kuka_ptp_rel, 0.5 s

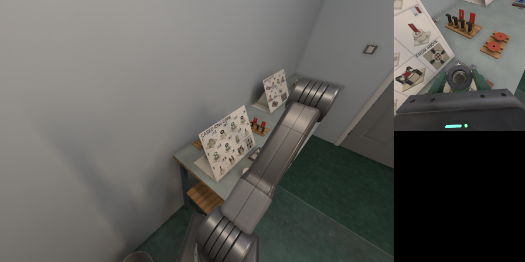R joints 25 59 79 88 30 62, 674 -165 86, 72 21 -66, 28 -96 0, 62. Torso joints 538. Base. Camera -87 26 790, 72 25 -64, 32 -95 0

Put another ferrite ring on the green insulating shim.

PTP_REL {A1 -0.17, A2 -0.01, A3 0.13, A4 0.34, A5 -0.12, A6 -0.25}
GRIP(49.8)
